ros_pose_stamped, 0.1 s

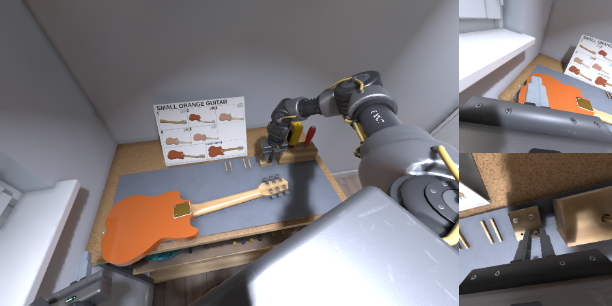R 523 -488 58, 8 -3 -100, -33 -94 0, 18. L 393 226 221, 97 -2 -26, -3 -100 0, 0. Base. Camera 118 -39 746, 58 -32 -75, -49 -87 0
right_pose: {position: {x: 0.5233, y: -0.4881, z: 0.0577}, orientation: {x: 0.985, y: -0.166, z: 0.043, w: 0.006}}
right_gripper: {position: 0.0179}
left_pose: {position: {x: 0.3927, y: 0.2258, z: 0.2212}, orientation: {x: 0.794, y: -0.011, z: 0.608, w: 0.007}}
left_gripper: {position: 0.0000}
base: {forward: 0.0000, left: 0.0000, turn_left: 0.000}

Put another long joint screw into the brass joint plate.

right_pose: {position: {x: 0.5233, y: -0.4882, z: 0.0578}, orientation: {x: 0.985, y: -0.166, z: 0.043, w: 0.006}}
right_gripper: {position: 0.0021}
left_pose: {position: {x: 0.3928, y: 0.2260, z: 0.2211}, orientation: {x: 0.794, y: -0.011, z: 0.608, w: 0.007}}
